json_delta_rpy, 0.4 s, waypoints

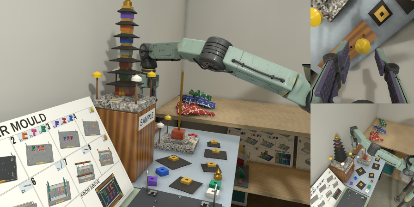R 885 -54 143, 0 1 -100, 57 82 1, 42. Base. Camera 300 1048 427, 43 -88 -21, -89 -45 5

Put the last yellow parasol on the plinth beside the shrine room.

{"arm": {"position": {"x": -0.1, "y": 1.6, "z": -22.2}, "rotation": {"roll": 0.5, "pitch": -0.5, "yaw": 0.0}}, "base": {"forward": 0.1, "left": 0.0, "turn_left": 0.0}}
